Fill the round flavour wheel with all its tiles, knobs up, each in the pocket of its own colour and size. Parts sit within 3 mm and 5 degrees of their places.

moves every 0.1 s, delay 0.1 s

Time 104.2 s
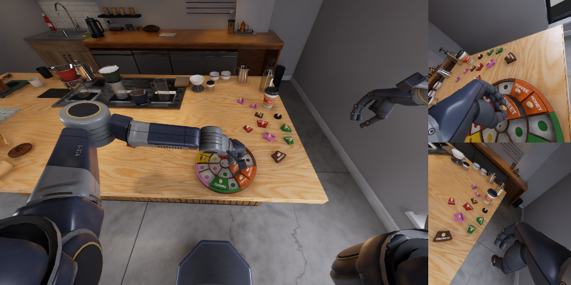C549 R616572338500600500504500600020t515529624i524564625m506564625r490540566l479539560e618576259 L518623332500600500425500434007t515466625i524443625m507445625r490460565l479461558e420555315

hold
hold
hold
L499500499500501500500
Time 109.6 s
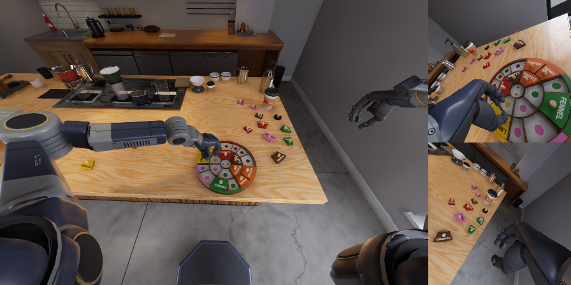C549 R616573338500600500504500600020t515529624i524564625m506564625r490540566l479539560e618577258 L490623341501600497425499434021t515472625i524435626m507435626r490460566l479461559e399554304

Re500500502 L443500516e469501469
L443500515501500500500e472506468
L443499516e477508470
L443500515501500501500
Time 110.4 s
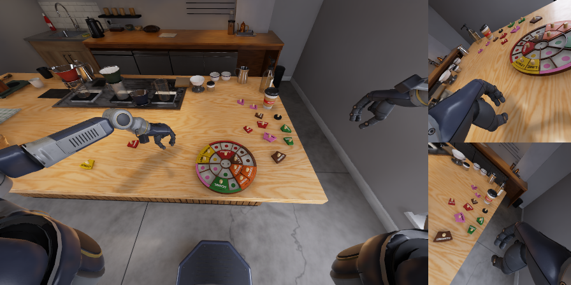C549 R616573338500600500504500600020t515529624i524564625m506564625r490540566l479539560e618577258 L440623357501600499426500433021t515472625i524435626m507435626r490460566l479461559e377560278

L443500515e498511493
L444500516e500508497
L444501516501500500500e502507502
L444503515e505508508
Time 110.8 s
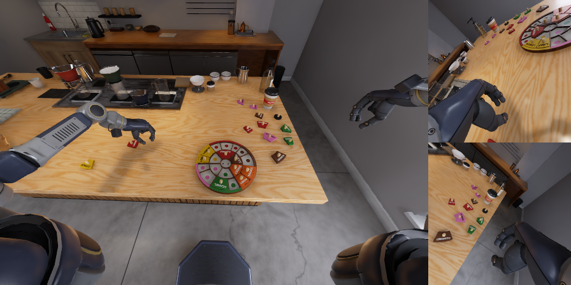C549 R616573338500600500504500600020t515529624i524564625m506564625r490540566l479539560e619577258 L414623364501600499426500433021t515472625i524435626m507435626r490460566l479461559e376564274

L447506514e508508514
L453508513500499501500e509504517
L467507509
L481503505
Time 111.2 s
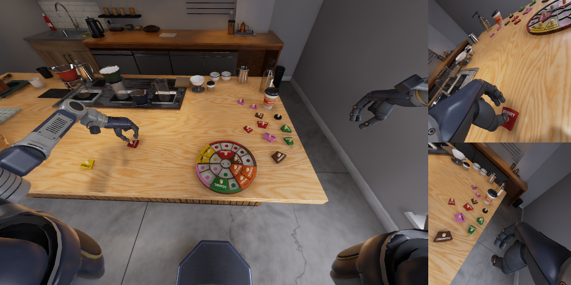C549 R616573338500600500504500600020t515529624i524564625m506564625r490540566l479539560e619576258 L393626370501600500426500432021t515472625i524435626m507435626r490460566l479461559e379567278

L493501501
L498500499
hold
hold
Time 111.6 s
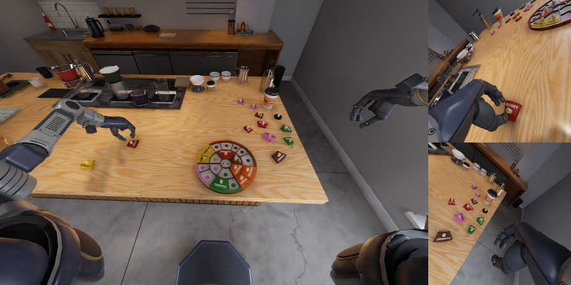C549 R616573338500600500504500600020t515529624i524564625m506564625r490540566l479539560e619576258 L389626371501600500426500432021t515472625i524435626m507435626r490460566l479461559e380568281

hold
hold
hold
hold
L501499499
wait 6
L500502498
L500504498
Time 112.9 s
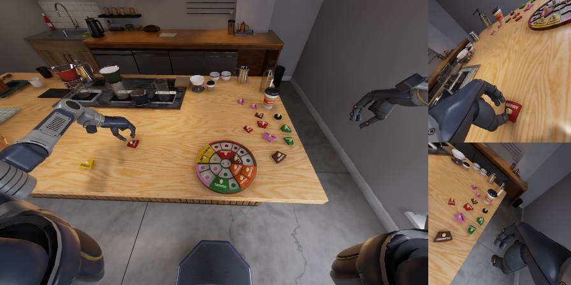C549 R616573338500600500504500600020t515529624i524564625m506564625r490540566l479539560e619576258 L390626372500600500427500432021t515472625i524435626m507435626r490460566l479461559e380568281

L500508498
L500511498
L501511498
L500510498
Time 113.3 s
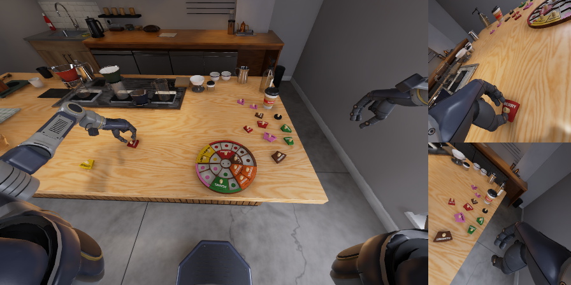C549 R616573338500600500504500600020t515529624i524564625m506564625r490540566l479539560e619576258 L390630371500600500427500432021t515472625i524435626m507435626r490460566l479461559e380570281

L500507499
L500504499
hold
hold
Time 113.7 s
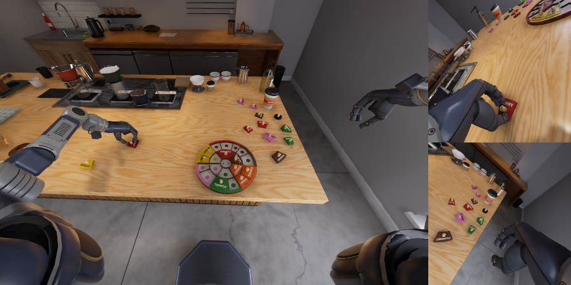C549 R616573338500600500504500600020t515529624i524564625m506564625r490540566l479539560e619576258 L389634371500600500427500432021t515472625i524435626m507435626r490460566l479461559e381572281

hold
Lt500493500i500507500m500506500
hold
Li499507499m500506499
Lt500494499i499507499m500507499
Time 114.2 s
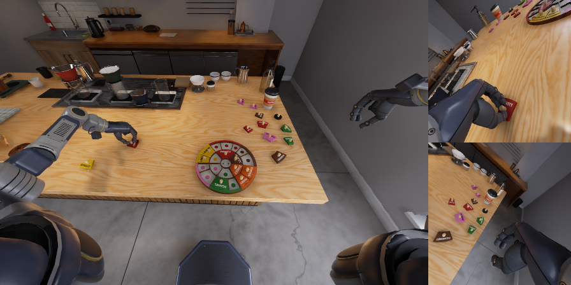C549 R616573338500600500504500600020t515529624i524564625m506564625r490540566l479539560e619576258 L389634371500600500427500432010t515466625i524441626m507440626r490460566l479461559e381572281

Lt500495500i500506500
Lt500499500i500501500m499500500
Lt500498499m499499499
Li499499499r500500499l500500499
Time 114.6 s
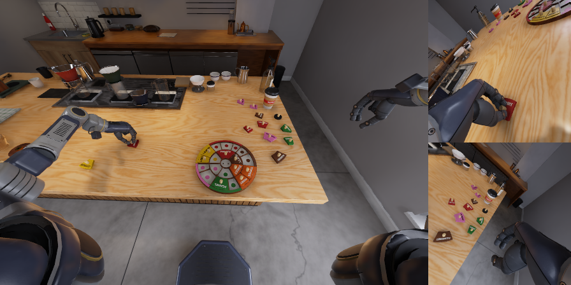C549 R616573338500600500504500600020t515529624i524564625m506564625r490540566l479539560e619576258 L389634371500600500427500432006t515465625i524444626m506443626r490460566l479461559e381572281

L500498499
L501495499
L501490499
L500483499t500499500
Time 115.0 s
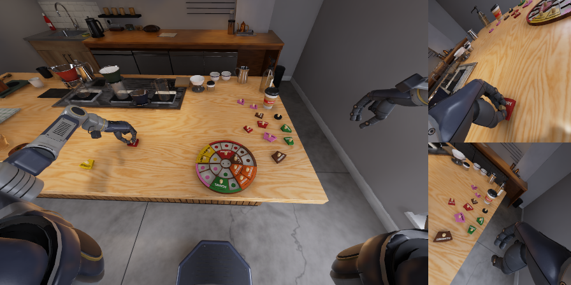C549 R616573338500600500504500600020t515529624i524564625m506564625r490540566l479539560e619576258 L390632371500600500427500432007t515464624i524443626m506442625r490460565l478461559e381571281

L500479498
L500479498e498488500
L500482499e499488501
L499487499e500493502
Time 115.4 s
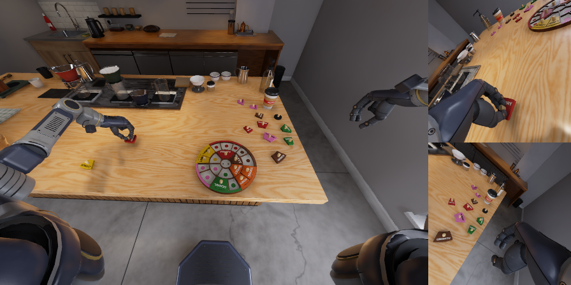C549 R616573338500600500504500600020t515529624i524564625m506564625r490540566l479539560e619577258 L390625371500600500427500432007t515465625i524443625m506442625r490460565l478461559e379568280

L500494499e500496502
Le501499502
hold
hold
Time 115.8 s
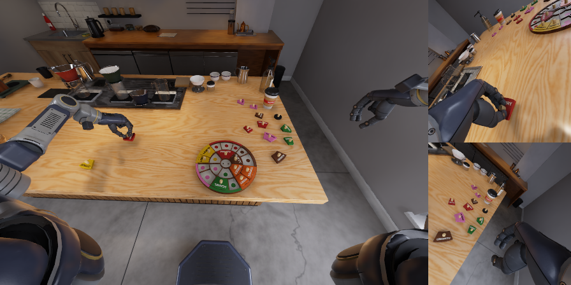C549 R616573338500600500504500600020t515529624i524564625m506564625r490540566l479539560e619577258 L390622371500600500427500432007t515464625i524443625m506442625r490460565l478461559e379566280

hold
L507498498500495500500
L518497498500489500500
L533497497500482501500e491490484
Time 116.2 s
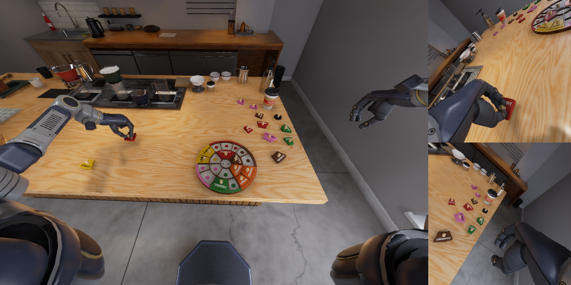C549 R616573338500600500504500600020t515529624i524564625m506564625r490540566l479539560e619577258 L392622371500600499430500428007t515464625i524443625m506442625r490460565l478461559e378566279

L546498495501475501500e491479487
L549499494501475500500e495467496
L546499495500478499500e503462508
L543500496500480499500e510460517
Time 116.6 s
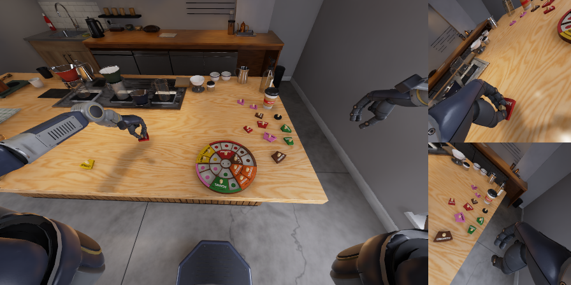C549 R616573338500600500504500600020t515529624i524564625m506564625r490540566l479539560e619577259 L411621370499600500459499409007t515464625i524443625m506442625r490460565l478461559e375556274

L541500496500481499500e513470520
L540499496500481499500e514486522
L541499496500480499500e515494524
L545499495500478499500e522497532
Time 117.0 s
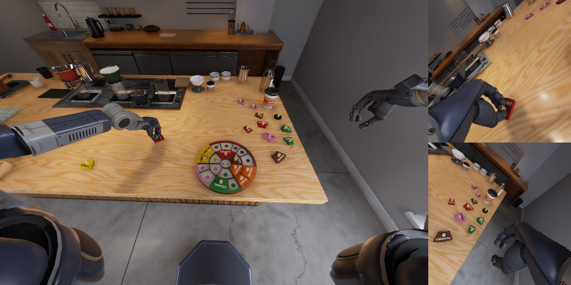C549 R616573338500600500504500600020t515529624i524564625m506564625r490540566l479539560e618577258 L429621368500600499486499401007t515464625i524443625m506442625r490460565l478461559e380543281

L549499496501475500500
L554498497501473500500
L559499496500472500500e551507549
L560500495500471500500e562506548
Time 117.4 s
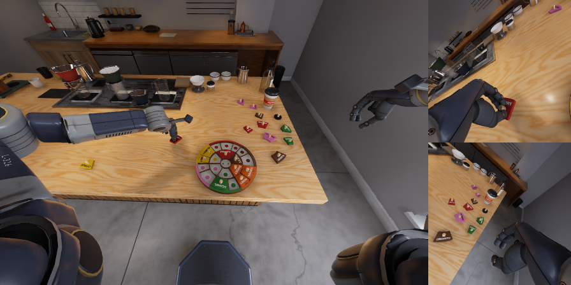C549 R616573338500600500504500600020t515529624i524564625m506564625r490540566l479539560e618577258 L452621366500600500524500403007t515464625i524443625m506442625r490460565l478461559e392544297

L560499494500470500500e569510542
L560500494500470500500e573515534
L560502494500471500500e577517525
L557503494500472500500e576518515
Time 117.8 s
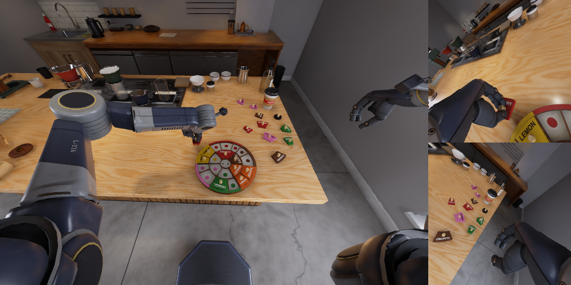C549 R616573338500600500504500600020t515529624i524564625m506564625r490540566l479539560e618577258 L479622364500600500564500423007t515464625i524443625m506442625r490460565l478461559e421548315

L552504494500472500500e574518506
L539504495500478500500e559514499
L523503496501486500500
L509501498501493500500
